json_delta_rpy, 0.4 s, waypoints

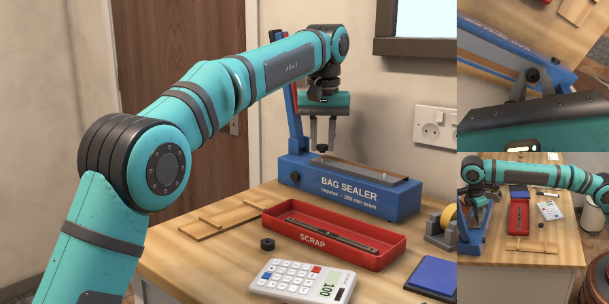R 829 419 119, 0 0 -100, -83 56 0, 26. Base. Camera 246 -423 417, 37 88 -29, 92 -39 -4

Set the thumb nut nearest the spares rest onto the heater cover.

{"arm": {"position": {"x": 0.6, "y": 0.2, "z": -2.7}, "rotation": {"roll": 0.0, "pitch": 0.1, "yaw": 0.0}, "grip": 0.00}, "base": {"forward": -0.1, "left": 0.0, "turn_left": 0.0}}
